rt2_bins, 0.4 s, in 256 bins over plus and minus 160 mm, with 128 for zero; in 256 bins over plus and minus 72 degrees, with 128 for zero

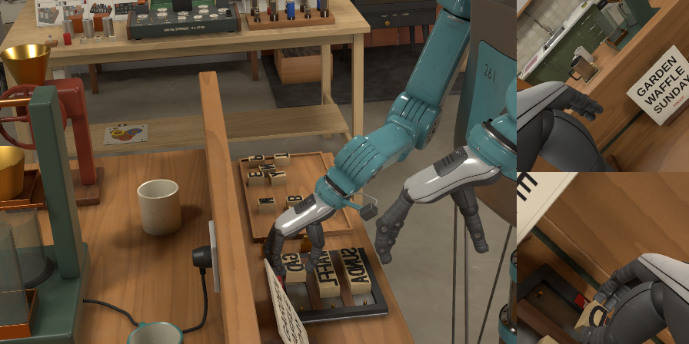R 472 -50 58, 7 -2 -100, 98 -18 7, 31, tips 15 23 124, 21 69 125, 4 70 125. L 416 340 312, 0 0 -100, -97 26 0, 96, tips 15 12 123, 21 -106 124, 4 -106 125. Base. Camera 834 1123 853, -23 -87 -44, -96 28 -5

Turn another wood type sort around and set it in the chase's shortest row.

0 128 128 123 127 124 127 211 128 128 128 128 128 128 128 128 128 128 128 128 128 128 128 0 128 128 128 128 128 128 128 128 128 128 128 128
